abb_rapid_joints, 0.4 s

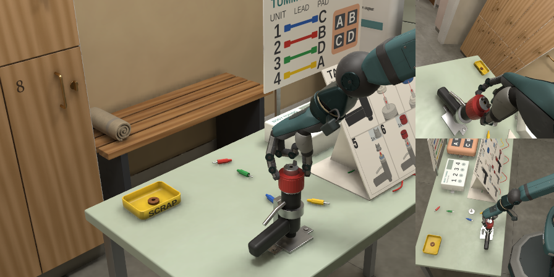R joints -20 -5 126 22 0, 473 164 156, 0 0 -100, 94 33 0, 14, tips -4 26 124, 35 66 125, 6 44 70. Torso joints 488. Camera -244 815 704, 75 -49 -44, -57 -82 -5
MoveAbsJ [-19.7,-5.2,125.8,22.3,0.2], vmax, fine, tool0;
g_MoveTo 14.5;
Set_thumb [-4.4,25.8,124.4];
Set_index [35.3,66.4,124.8];
Set_middle [6.1,44.3,69.8];
Set_torso [488.2];

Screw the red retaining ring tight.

g_MoveTo 6.0;
Set_thumb [11.6,30.8,123.5];
Set_index [22.4,60.5,123.2];
Set_middle [6.1,44.3,69.9];
